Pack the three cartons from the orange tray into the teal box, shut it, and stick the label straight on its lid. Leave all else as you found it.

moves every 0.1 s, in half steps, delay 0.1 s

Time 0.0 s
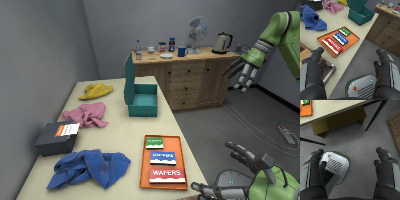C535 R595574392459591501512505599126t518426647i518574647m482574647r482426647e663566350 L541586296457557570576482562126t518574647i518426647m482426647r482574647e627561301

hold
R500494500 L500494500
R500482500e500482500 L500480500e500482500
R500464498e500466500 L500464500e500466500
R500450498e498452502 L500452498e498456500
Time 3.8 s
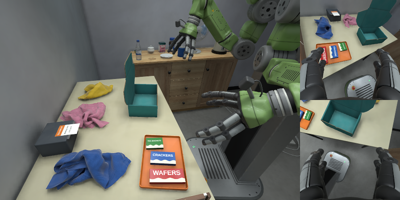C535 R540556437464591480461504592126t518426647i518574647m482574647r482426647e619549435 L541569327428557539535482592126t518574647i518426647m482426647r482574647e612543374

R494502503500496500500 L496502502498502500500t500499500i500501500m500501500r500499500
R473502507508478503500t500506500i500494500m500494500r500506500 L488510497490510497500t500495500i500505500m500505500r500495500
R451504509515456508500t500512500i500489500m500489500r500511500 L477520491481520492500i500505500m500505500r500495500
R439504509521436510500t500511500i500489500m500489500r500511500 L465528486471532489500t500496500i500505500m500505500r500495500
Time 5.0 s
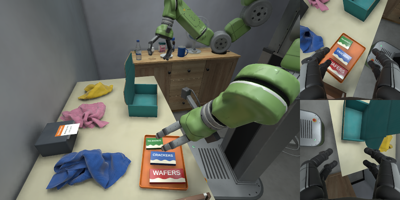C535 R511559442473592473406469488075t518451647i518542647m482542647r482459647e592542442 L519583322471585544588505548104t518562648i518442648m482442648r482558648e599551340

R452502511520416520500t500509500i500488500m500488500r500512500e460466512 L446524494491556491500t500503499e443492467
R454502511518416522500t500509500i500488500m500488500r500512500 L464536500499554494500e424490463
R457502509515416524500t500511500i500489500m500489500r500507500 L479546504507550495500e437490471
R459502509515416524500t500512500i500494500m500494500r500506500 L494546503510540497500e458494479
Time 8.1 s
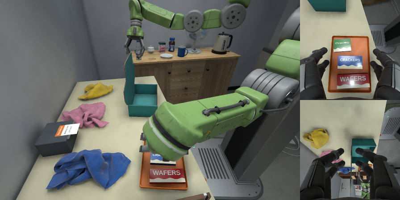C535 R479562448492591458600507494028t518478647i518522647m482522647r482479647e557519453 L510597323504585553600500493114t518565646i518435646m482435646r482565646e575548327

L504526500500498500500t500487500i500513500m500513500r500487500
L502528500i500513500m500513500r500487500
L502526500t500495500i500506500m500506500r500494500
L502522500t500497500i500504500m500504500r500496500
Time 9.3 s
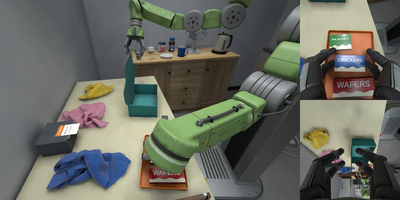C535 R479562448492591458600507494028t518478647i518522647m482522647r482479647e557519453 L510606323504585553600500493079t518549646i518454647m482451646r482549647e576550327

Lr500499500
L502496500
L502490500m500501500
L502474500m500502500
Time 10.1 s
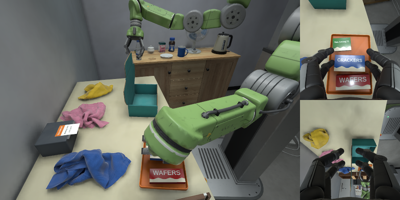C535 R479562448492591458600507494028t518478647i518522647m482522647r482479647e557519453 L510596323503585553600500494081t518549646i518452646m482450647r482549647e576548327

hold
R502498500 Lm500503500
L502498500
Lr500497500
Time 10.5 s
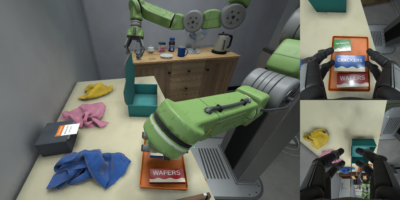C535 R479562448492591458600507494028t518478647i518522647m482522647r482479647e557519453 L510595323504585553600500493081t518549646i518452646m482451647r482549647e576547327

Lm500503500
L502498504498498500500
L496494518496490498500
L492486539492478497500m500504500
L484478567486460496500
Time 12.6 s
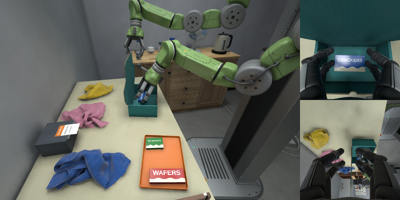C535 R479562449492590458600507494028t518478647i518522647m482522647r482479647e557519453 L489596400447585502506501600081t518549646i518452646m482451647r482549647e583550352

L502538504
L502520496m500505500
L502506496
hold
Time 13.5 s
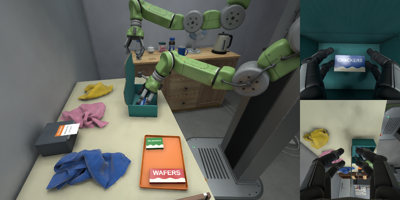C535 R479562448492590458600507494028t518478647i518522647m482522647r482479647e557520453 L489606402447585503506500600087t518552646i518449646m482450647r482550646e583552353

L502494498m500494500r500507501
L500478496m500496500r500506500
L503458494i500499500r500503499
L510432483r500501499
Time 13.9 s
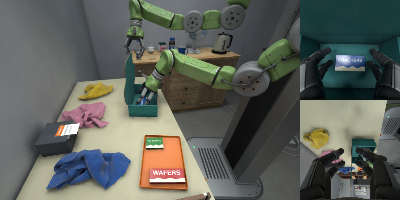C535 R479562448492590458600506494028t518478647i518522647m482522647r482479647e557520453 L489602402447585503506500600096t518556646i518444646m482445647r482557647e583551353

L516416468m500499500
L521426440
L524448414502498500500
L524474394502498502500
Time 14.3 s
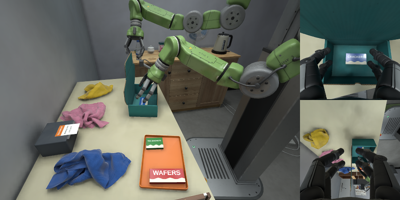C535 R479562449492590458600506494028t518478647i518522647m482522647r482479647e557520453 L493587391447585504506499600096t518556646i518444646m482444647r482557647e589551347

L523492388502498502500
L523500386502498502500
L523502388504498504500
L525502388504496504500
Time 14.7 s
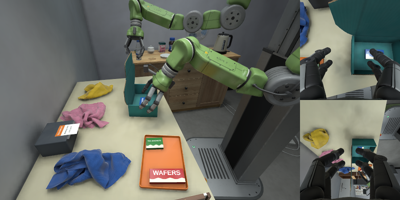C535 R479562448492590458600506494028t518478647i518522647m482522647r482479647e557520453 L497586370446584505505497600096t518556646i518444646m482444647r482557646e599552340

L527504386
L527504386502498502500
L527504388502498504500
L529506389502496504500
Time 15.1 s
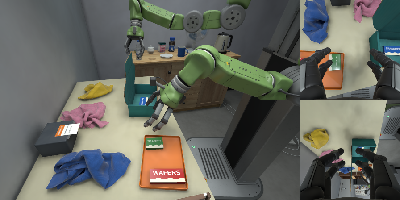C535 R479562448492590458600507494028t518478647i518522647m482522647r482479647e557520453 L502587347444582507504495600096t518556646i518444646m482444647r482557646e611551339

L530508391502496502500
L530506391502496502500
L530508393502498502500
L523522404502498502500
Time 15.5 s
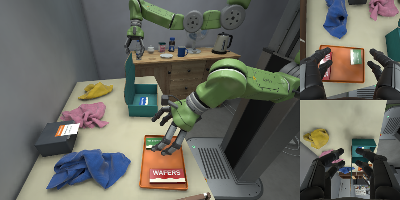C535 R479562448492590458600507494028t518478647i518522647m482522647r482479647e557520453 L508588324442581508502492600096t518556646i518444646m482444647r482557646e616550345

L512534425
L503538458
L498534486
L496522500
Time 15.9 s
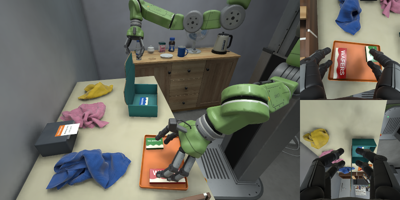C535 R479562448492591458600506494028t518478647i518522647m482522647r482479647e557520453 L509596311441580508502491600096t518556646i518444646m482444647r482557646e611551348

L498510502
Le502508500
hold
hold
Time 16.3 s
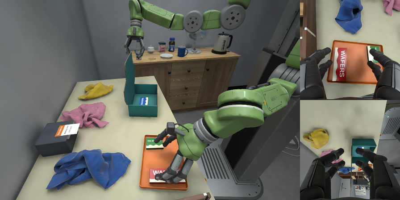C535 R479562448492590458600507494028t518478647i518522647m482522647r482479647e557520453 L509597312441580508502492600096t518556646i518444646m482444647r482557646e611552347

L502498498
L502500498
L502510500
L504522500500498502500
L504524500
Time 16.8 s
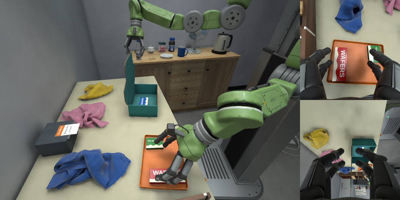C535 R479562448492591458600507494028t518478647i518522647m482522647r482479647e557520453 L509599312441580508502492600096t518556646i518444646m482444647r482557646e611552347

L504520498
L500510498
hold
hold
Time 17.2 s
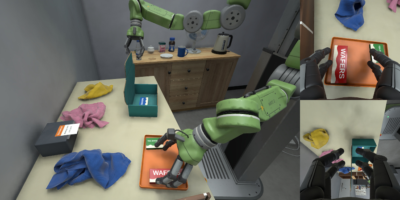C535 R479562448492591458600507494028t518478647i518522647m482522647r482479647e557520453 L509602311441580507501492600096t518556646i518444646m482444647r482557646e612552348

hold
L502500500
L502502500
hold
L502502500
hold
L502500500
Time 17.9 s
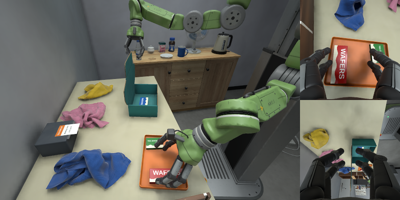C535 R479562448492590458600507494028t518478647i518522647m482522647r482479647e557520453 L509603312440580507501492600096t518556646i518444646m482444647r482557646e612552348

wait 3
L502498502
L501498506
L501498510
L502498520
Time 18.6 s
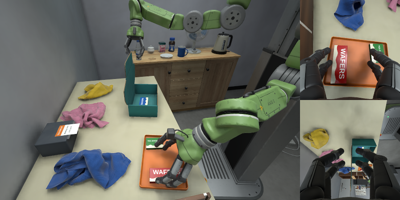C535 R479562448492591458600507494028t518478647i518522647m482522647r482479647e557520453 L509603312441580507501492600096t518556646i518444646m482444647r482557646e612552348

L503494525
L503470512
L501446490
L499444470492500499500
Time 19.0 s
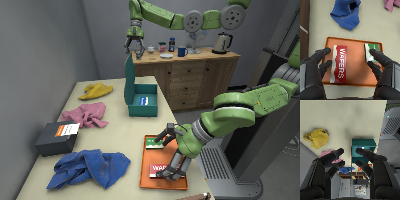C535 R479562448492590458600507494028t518478647i518522647m482522647r482479647e557520453 L509599315440580507501492600096t518556646i518444646m482444647r482557646e614551348

L500458462484500500500
L501474472486500500500
L501490488
hold
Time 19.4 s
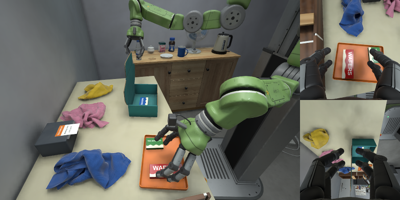C535 R479562448492591458600506494028t518478647i518522647m482522647r482479647e557520453 L509591309440580500501500600096t518556646i518444646m482444647r482557646e612551348

hold
hold
L502504498t500494500i500506500m500505500r500494500
L502510498t500488500i500512500m500511500r500488500
L502514498t500489500i500512500m500512500r500488500
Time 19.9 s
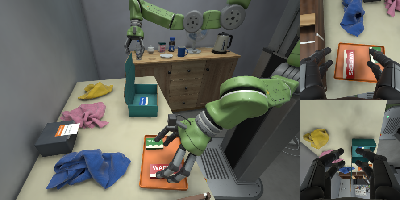C535 R479562448492591458600507494028t518478647i518522647m482522647r482479647e557520453 L509592309441580500501500600085t518551646i518449646m482448647r482551646e612551348

L502516498t500493500i500512500m500512500r500488500
L502514498t500496500i500512500m500512500r500488500
L500512498t500496500i500512500m500512500r500488500
L500512496t500494500i500512500m500512500r500488500
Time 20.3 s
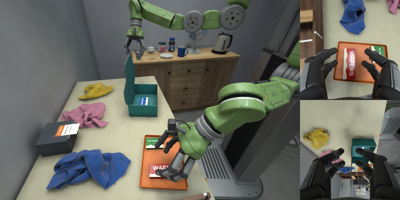C535 R479562448492591458600507494028t518478647i518522647m482522647r482479647e557520453 L509596309441580500501500600062t518542646i518464646m482463647r482536647e612552348

L502514496t500491500i500510500m500511500r500489500
L502514498t500488500i500505500m500505500r500495500
L502516498t500488500i500504500m500504500r500496500
L502522498t500498500i500505499m500506499r500495499
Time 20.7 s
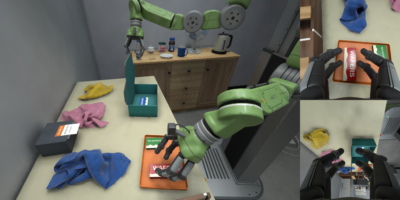C535 R479562448492591458600507494028t518478647i518522647m482522647r482479647e557520453 L509599308441580500501500600041t518529646i518473647m482472647r482527647e612552348

L502528498t500497499i500510498m500511498r500489498
L502528500t500499500i500501500m500501500r500499500
L502522500t500495499i500503499m500503499r500497499
L504520500t500498501i500495501m500495501r500505502
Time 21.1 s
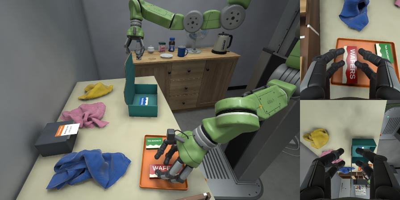C535 R479562448492590458600507494028t518478647i518522647m482522647r482479647e557520453 L509603308440580500501500600033t518527646i518478646m482478646r482521645e612552348

L504522498r500507503
L504522498r500508504
Lr500509504
Lr500510504
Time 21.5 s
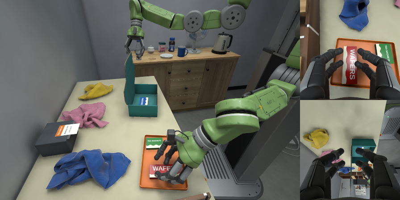C535 R479562449492590458600507494028t518478647i518522647m482522647r482479647e557520453 L509603308440580501501500600035t518526647i518475646m482474647r482521644e612552348

Lr500511505
Lr500511505
Lr500512506
Lr500513506
L504516500r500515506
L504510500r500516506
L504494502
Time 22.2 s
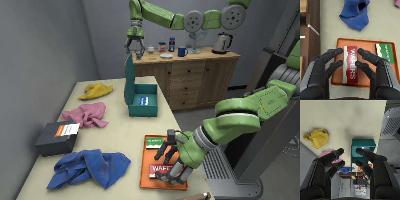C535 R479562449492590458600507494028t518478647i518522647m482522647r482479647e557520453 L509603308440580501501500600035t518526647i518474646m482474647r482522645e612552348

L504478502r500516505
L500462502r500508501
L502454500r500494497
L504468500r500490497
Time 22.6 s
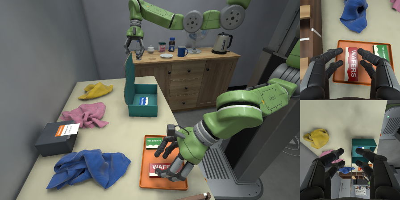C535 R479562448492591458600506494028t518478647i518522647m482522647r482479647e557520453 L509598308441581500501500600035t518526647i518474646m482474647r482536650e612552348

Lr500492497
Lr500495499
hold
hold
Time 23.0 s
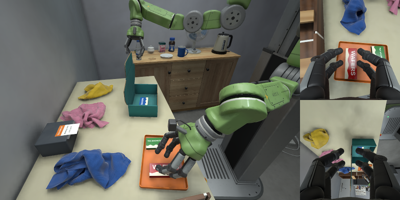C535 R479562448492591458600507494028t518478647i518522647m482522647r482479647e557520453 L509595308441580500501500600035t518526647i518474646m482474647r482526647e612551348

hold
L502504502t500505500i500495500m500495500r500505500
L502508502t500511500i500489500m500489500r500511500
L500512502t500511500i500488500m500489500r500512500
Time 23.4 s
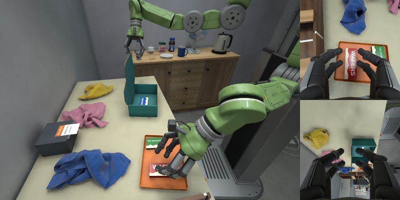C535 R479562448492590458600507494028t518478647i518522647m482522647r482479647e557520453 L509596308441580500501500600045t518531647i518470646m482470647r482530647e612551348

L500514502m500492500
L500518504500498500500
L500520504
L502520502
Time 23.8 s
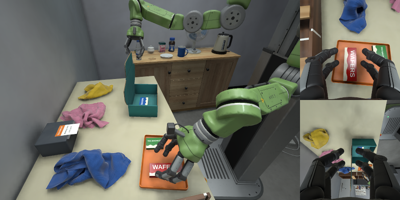C535 R479562448492591458600507494028t518478647i518522647m482522647r482479647e557520453 L509599309441581500500500600060t518538647i518462646m482462647r482538647e613552348

L502522500
L502524500
L502522500
L502514500
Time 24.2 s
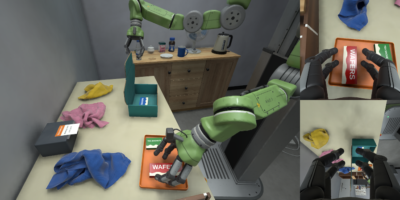C535 R479562448492591458600507494028t518478647i518522647m482522647r482479647e557520453 L509604309441580500500500600060t518538647i518462646m482462647r482538647e613552348

hold
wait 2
L502502498t500494500i500506500m500506500r500494500
L502504498t500488500i500511500m500511500r500489500
L502504500i500512500m500511500r500488500
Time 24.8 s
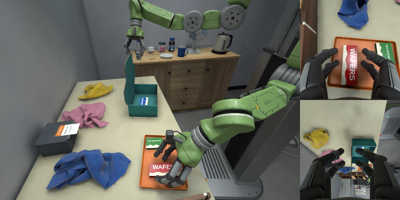C535 R479562448492590458600507494028t518478647i518522647m482522647r482479647e557520453 L509605309441580500500500600054t518534647i518464646m482465647r482536647e613552348

Lt500496499i500506499m500506499r500493499
Lt500493498i500509498m500510498r500488498
Lt500493498i500508498m500509498r500489498
Li500507499r500490498
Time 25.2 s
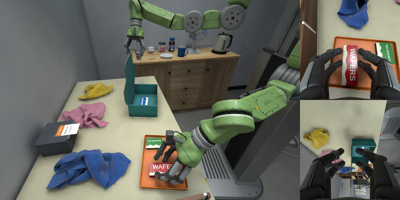C535 R479562448492590458600507494028t518478647i518522647m482522647r482479647e557520453 L509605309440580500500500600032t518524646i518476645m482474646r482528646e613552348

Lt500503501i500497501m500500501r500498500
Li500495502r500497500
hold
L502502498m500501500
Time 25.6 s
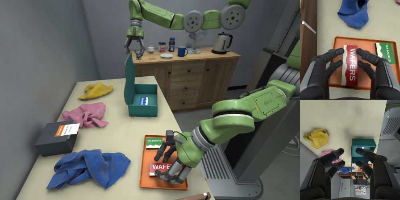C535 R479562448492590458600507494028t518478647i518522647m482522647r482479647e557520453 L509605309441580500500500600031t518524646i518477646m482474647r482528647e613552348

L502498498r500496500
L502490498m500502500r500495500
L502474500
L502460500
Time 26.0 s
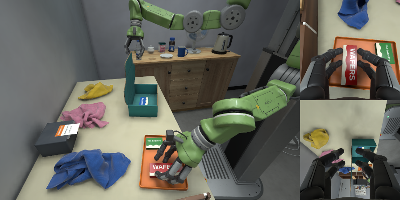C535 R479562448492591458600506494028t518478647i518522647m482522647r482479647e557520453 L509603309441580500500500600034t518525646i518475646m482472647r482527647e613552348

L502454500m500504499r500495499
L500454500
L502472500m500505499
Le494508497
